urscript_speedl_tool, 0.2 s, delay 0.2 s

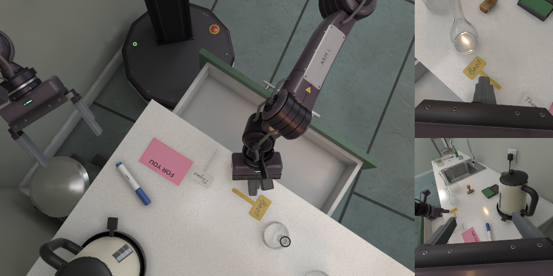R -260 709 89, 49 48 -72, -86 13 -50, 110. L 115 942 5, 1 82 -57, -100 0 -3, 0. Camera 1913, 0 99 14, 100 0 0

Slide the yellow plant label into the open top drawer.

speedl(in_tool([0.000, -0.002, -0.001, 0.00, 0.00, 0.00]), a=5) # right
rq_move(0) # right
speedl(in_tool([-0.003, 0.003, 0.011, 0.04, -0.04, -0.01]), a=5) # left
rq_move(255) # left
